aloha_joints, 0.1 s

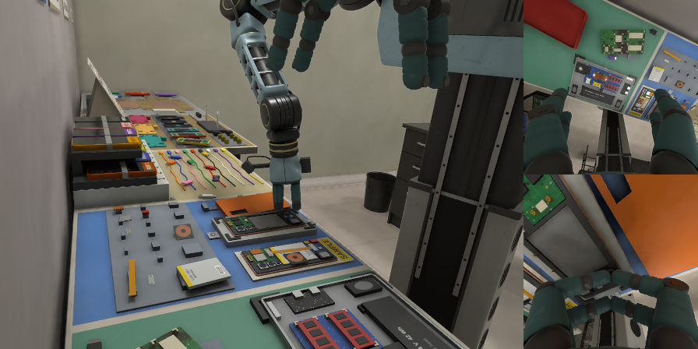R joints 32 84 -100 133 -141 47 25, 150 -267 21, -11 13 -98, -75 -66 0, 0, tips 19 -8 109, 19 9 110, -19 5 108, -19 -7 108. L joints 89 19 -76 93 -90 104 -16, 449 22 350, 0 0 -100, 0 -100 0, 112, tips 19 66 131, 19 -66 131, -19 -66 131, -19 66 131. Torso joints 809. Base. Camera 726 201 356, -68 -66 -32, -71 70 7
[1.557, 0.332, -1.331, 1.627, -1.572, 1.807, -0.278, 1.00, 0.019, 0.066, 0.131, 0.019, -0.066, 0.131, -0.019, -0.066, 0.131, -0.019, 0.066, 0.131, 0.551, 1.462, -1.750, 2.319, -2.462, 0.825, 0.430, 0.00, 0.019, -0.008, 0.109, 0.019, 0.009, 0.110, -0.019, 0.005, 0.108, -0.019, -0.007, 0.108, 0.809, 0.000, 0.000, 0.000]

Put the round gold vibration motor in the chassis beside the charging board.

[1.557, 0.332, -1.331, 1.627, -1.572, 1.807, -0.278, 1.00, 0.019, 0.066, 0.131, 0.019, -0.066, 0.131, -0.019, -0.066, 0.131, -0.019, 0.066, 0.131, 0.548, 1.454, -1.751, 2.306, -2.465, 0.818, 0.430, 0.00, 0.019, -0.004, 0.106, 0.019, 0.002, 0.105, -0.019, 0.001, 0.105, -0.019, -0.003, 0.105, 0.809, 0.000, 0.000, 0.000]
